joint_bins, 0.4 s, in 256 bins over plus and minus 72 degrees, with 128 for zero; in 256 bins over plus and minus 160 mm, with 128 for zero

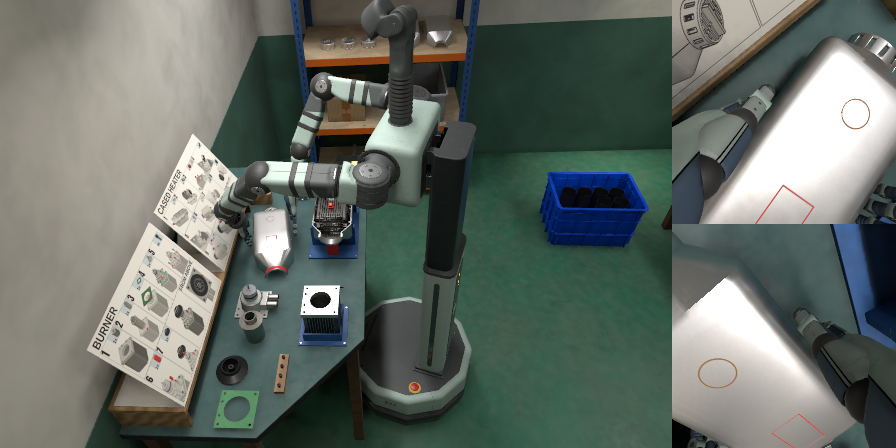R joints 103 -3 31 92 5 2 160, 497 57 878, 65 58 -49, -59 -3 -81, 25, tips 47 87 63, 23 120 81, 3 129 86, -15 122 82. L joints 96 13 18 62 -6 -49 22, 515 117 882, -66 -56 -50, -59 -3 81, 25, tips 47 -87 63, 22 -121 81, 4 -129 86, -15 -122 82. Torso joints 820. Base. Camera -275 1161 2060, 32 -66 -68, -93 -37 -7

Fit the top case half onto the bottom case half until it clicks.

124 127 127 122 127 127 127 79 128 128 128 128 128 128 128 128 128 128 128 128 126 128 128 129 128 131 128 80 128 128 128 128 128 128 128 128 128 128 128 128 128 128 128 128
